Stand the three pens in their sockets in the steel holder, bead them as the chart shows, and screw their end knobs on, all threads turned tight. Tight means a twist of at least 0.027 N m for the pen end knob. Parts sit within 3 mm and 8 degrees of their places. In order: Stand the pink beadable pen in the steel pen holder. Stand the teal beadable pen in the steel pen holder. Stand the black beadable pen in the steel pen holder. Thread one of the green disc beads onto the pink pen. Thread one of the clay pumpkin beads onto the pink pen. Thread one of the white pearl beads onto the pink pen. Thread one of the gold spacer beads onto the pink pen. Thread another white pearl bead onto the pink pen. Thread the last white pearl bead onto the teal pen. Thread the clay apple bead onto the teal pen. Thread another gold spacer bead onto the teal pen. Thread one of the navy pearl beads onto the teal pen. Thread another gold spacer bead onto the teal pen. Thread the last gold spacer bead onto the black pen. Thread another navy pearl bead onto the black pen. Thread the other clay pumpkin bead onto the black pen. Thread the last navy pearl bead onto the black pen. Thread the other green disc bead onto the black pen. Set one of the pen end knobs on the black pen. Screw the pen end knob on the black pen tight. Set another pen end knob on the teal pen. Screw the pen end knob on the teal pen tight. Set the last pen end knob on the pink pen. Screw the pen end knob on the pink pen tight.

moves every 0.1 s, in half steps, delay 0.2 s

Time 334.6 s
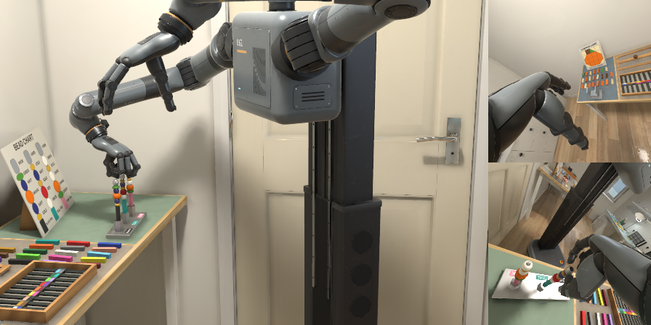C514 R409624714506600498589494454011t517527608i526565609m506544575r487541566e459550748 L452545540494600500593506537096t517513622i529394623m506393625r482393621e565496526

hold
hold
hold
R497502498
R497502495t500503500i500497500 L500500497
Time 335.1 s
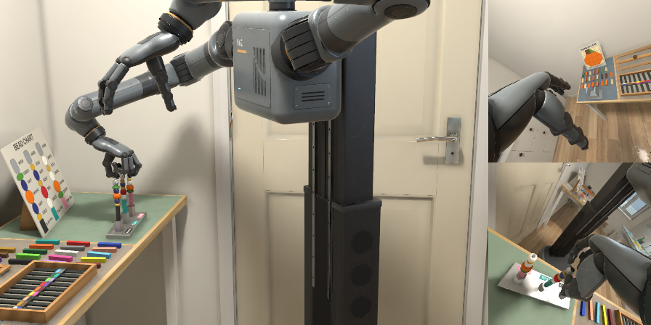C514 R409624714506600500597494476011t517527608i526565609m506544575r487541566e457548748 L452545540494600500593506537096t517513622i529394623m506393625r482393621e564496526

Rt500505500i499495500
hold
Ri499495500
Rt500499500i499495500
Rt501500499i500497499
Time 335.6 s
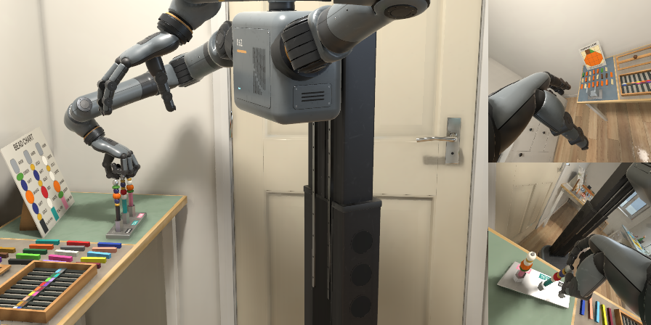C514 R409625714506600501597494476005t517531608i525561609m506544575r487541566e456549747 L452545540494600500593506537096t517513622i529394623m506393625r482393621e564496526

Rt501504497i500496496m500500497r500500497
Rt502509496i500494495
Rm500500497r500500497
Rt501509497i499492497m500500497r500500497e507516498
R498500499m500500497r500500497e513534493
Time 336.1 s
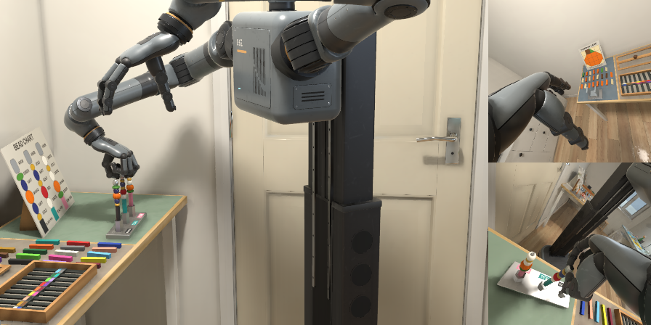C514 R409625714506600501597494476004t517531607i525558608m506544573r487541565e456549747 L452545540494600500593506537096t517513622i529394623m506393625r482393621e564496526

Rm500500497e517542491
R500500500m500500497r500500497e517544488
R500500503500518500500e518524499 L499500502
R499500502502548501500m500500497r500501497
R498500503502576501500
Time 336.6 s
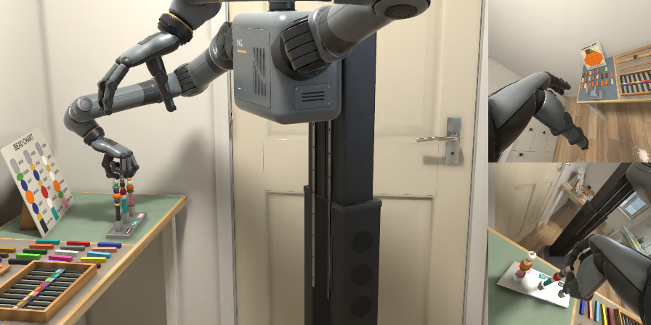C514 R408625714506600500597494476002t516532607i525557608m506544568r487541560e460557745 L452545540494600500593506537096t517513622i529394623m506393625r482393621e564496526

R496500505500594500500
R498500506497604500500m500501498r500501499
R499500504499608502500
R499500504500608500500
R496500505499606502500
